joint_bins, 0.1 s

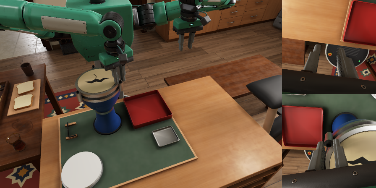R joints 122 14 -105 95 -59 81 56, 522 44 297, 0 0 -100, 33 -95 0, 18. L joints 130 68 -101 122 -64 105 -121, 422 350 334, 0 1 -100, 7 -100 -1, 32. Torso joints 564. Base. Camera 1113 7 753, -72 14 -68, 23 97 -4

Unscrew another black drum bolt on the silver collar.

134 126 120 128 136 122 166 41 128 128 128 128 128 128 128 74 128 128 128 128
